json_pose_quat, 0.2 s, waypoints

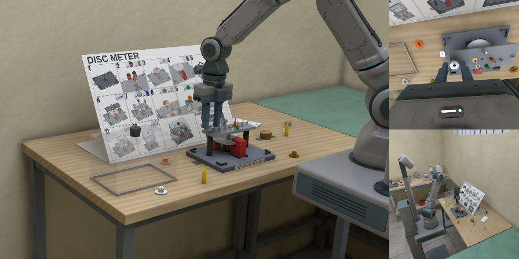R 489 230 117, 0 0 -100, -5 -100 0, 30. Base. Camera -737 1322 631, 73 -61 -31, -63 -78 5
{"arm": {"position": [0.489, 0.230, 0.117], "rotation": [0.000, 1.000, -0.023, 0.002], "gripper": 0.030}, "base": [0.000, 0.000, 0.000]}

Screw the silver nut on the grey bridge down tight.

{"arm": {"position": [0.489, 0.229, 0.117], "rotation": [0.000, 0.976, 0.216, 0.002]}, "base": [0.000, 0.000, -0.001]}
